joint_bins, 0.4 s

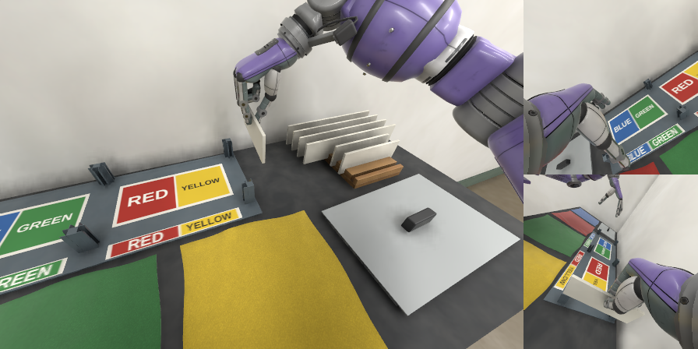R joints 131 48 -73 83 120 -77 -43, 570 -141 156, 2 12 -99, 17 98 13, 0, tips 15 39 124, 16 54 126, 7 45 63, -10 43 56. L joints 126 78 -46 112 86 -99 30, 470 360 228, 0 0 -100, -100 0 0, 96, tips 15 12 123, 21 -106 124, 4 -106 125, -12 -107 122. Torso joints 247. Base. Head -20 41. Camera 211 -29 336, 71 -26 -66, -34 -94 0

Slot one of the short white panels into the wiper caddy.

121 100 131 100 132 113 97 0 128 128 128 128 128 128 128 128 128 128 128 128 128 128 128 128 128 128 128 255 128 128 128 128 128 128 128 128 128 128 128 128 128 128 128 128 128 128
